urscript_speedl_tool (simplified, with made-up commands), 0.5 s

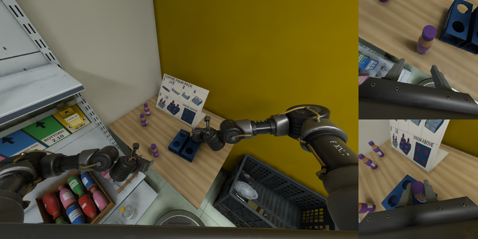R 105 570 448, -22 62 75, 96 0 28, 28. L -187 651 299, 18 81 55, 93 4 -36, 68. Base. Head 1 47. Camera 731, 0 73 68, 100 0 0

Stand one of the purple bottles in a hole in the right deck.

right: speedl(in_tool([-0.076, 0.003, 0.058, 0.00, 0.00, 0.00]), a=5)
right: rq_move(255)
left: speedl(in_tool([0.000, 0.000, 0.000, 0.00, 0.00, 0.00]), a=5)
left: rq_move(96)
set_base([0.000, 0.000, 0.000])
set_head([0.00, 0.00])
